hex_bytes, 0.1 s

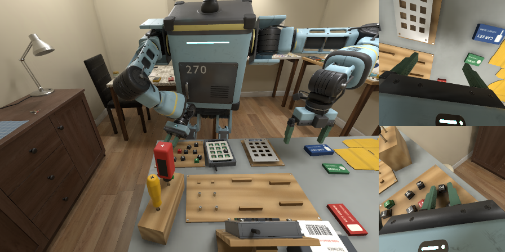R -112 493 597, -42 54 -72, -86 1 51, 27. L 400 383 495, -1 100 -1, 100 1 0, 110. Base. Camera 510, -1 53 85, 100 3 0

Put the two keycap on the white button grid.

80C8027FA8167FF7F08AD800800800800800800000800800800
